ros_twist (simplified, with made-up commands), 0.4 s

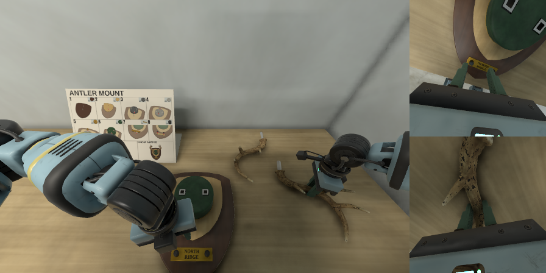R 436 -382 873, 0 1 -100, 93 -37 -1, 22. L 273 67 958, -2 -9 -100, 22 -97 8, 44. Base. Head 0 42. Camera 174 0 1367, 74 0 -67, 0 -100 0

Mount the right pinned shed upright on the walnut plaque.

right_twist: {linear: {x: -0.002, y: 0.006, z: 0.063}, angular: {x: 0.01, y: 0.01, z: 0.02}}
right_gripper: {position: 0.000}
left_twist: {linear: {x: 0.088, y: -0.031, z: 0.106}, angular: {x: -0.40, y: 0.08, z: 0.30}}
left_gripper: {position: 0.044}
cmd_vel: {linear: {x: 0.000, y: 0.000}, angular: {z: 0.000}}
head: {pan: 0.00, tilt: 0.00}
